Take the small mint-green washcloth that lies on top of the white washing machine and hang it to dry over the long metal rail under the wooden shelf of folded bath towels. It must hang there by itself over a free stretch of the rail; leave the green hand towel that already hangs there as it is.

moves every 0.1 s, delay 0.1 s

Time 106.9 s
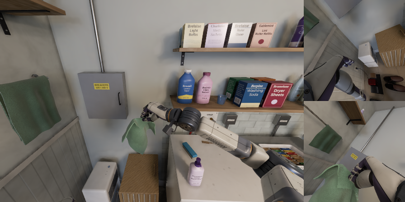C523 R492573371444571543445429544000t523541623i520556627m503550625r488547622l473549609e600589317 L421651308501600500543500410096t515512623i521394624m504394625r487393622l472396602e390623210 E473523

B482512586
B483513586
B485514585
B486514582
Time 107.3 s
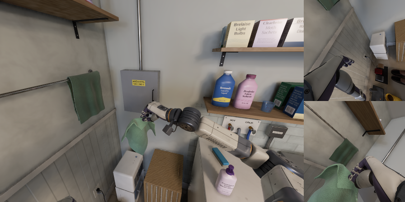C523 R492573371444571543445430544000t523541623i520556627m503550625r488547622l473549609e600589317 L421651308501600500543500410096t515512623i521394624m504394625r487393622l472396602e390623211 E473523

B487514580
B489514576
B491513573
B493512567
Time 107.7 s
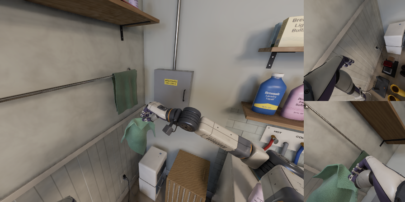C523 R492573371444571543445430544000t523541623i520556627m503549625r488547622l473549609e601589317 L421651308501600500543500410096t515512623i521394624m504394625r487393622l472396602e390623212 E473523

B494511562
B495510555
B496509549
B497508542
